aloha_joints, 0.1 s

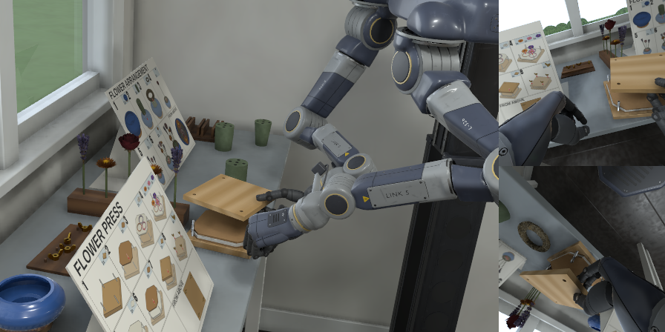R joints -16 26 -89 86 -27 -104 -75, 345 62 96, 99 -11 5, 5 0 -100, 6, tips 16 35 124, 26 56 125, 5 56 126, -10 43 56, -22 42 51. L joints 105 65 -132 113 54 -20 25, 360 235 72, 4 -40 -91, -100 6 -7, 0, tips 14 -38 125, 16 -55 126, 6 -43 74, -10 -40 66, -22 -39 60. Torso joints 648. Base. Camera 534 1426 730, -10 -92 -37, -99 8 9
[1.833, 1.140, -2.297, 1.967, 0.948, -0.356, 0.431, 0.00, 0.014, -0.038, 0.125, 0.016, -0.055, 0.126, 0.006, -0.043, 0.074, -0.010, -0.040, 0.066, -0.022, -0.039, 0.060, -0.283, 0.462, -1.559, 1.496, -0.476, -1.819, -1.314, 0.06, 0.016, 0.035, 0.124, 0.026, 0.056, 0.125, 0.005, 0.056, 0.126, -0.010, 0.043, 0.056, -0.022, 0.042, 0.051, 0.648, 0.000, 0.000, 0.000]

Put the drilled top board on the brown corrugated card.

[1.834, 1.140, -2.298, 1.967, 0.949, -0.355, 0.430, 0.00, 0.015, -0.038, 0.125, 0.015, -0.055, 0.126, 0.006, -0.043, 0.074, -0.010, -0.040, 0.066, -0.021, -0.039, 0.060, -0.302, 0.465, -1.548, 1.468, -0.478, -1.818, -1.303, 0.00, 0.015, 0.063, 0.111, 0.021, 0.041, 0.120, 0.005, 0.044, 0.119, -0.011, 0.044, 0.055, -0.021, 0.041, 0.052, 0.648, 0.000, 0.000, 0.000]
